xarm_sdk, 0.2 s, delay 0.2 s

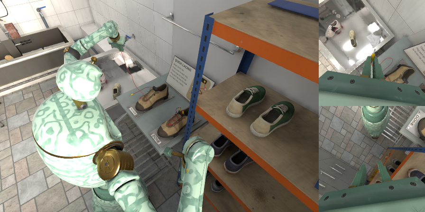R 236 -423 288, -12 12 -99, 71 71 0, 34. L 470 496 342, 31 27 -91, 62 -79 -3, 7. Base. Camera 29 -574 974, 39 54 -74, 80 -60 -2
right.set_servo_cartesian([236.1, -422.5, 287.5, -179.7, -9.8, 135.1])
right.set_gripper_position(263)
left.set_servo_cartesian([469.9, 495.7, 342.5, -178.4, -24.2, 37.4])
left.set_gripper_position(53)
base.move(0.0, 0.0, 0.0)

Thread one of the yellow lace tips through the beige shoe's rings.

right.set_servo_cartesian([236.2, -421.5, 287.6, -179.9, -10.1, 135.3])
left.set_servo_cartesian([460.2, 436.2, 271.3, -177.8, -16.1, 25.3])
left.set_gripper_position(0)
base.move(0.2, 0.1, 0.0)
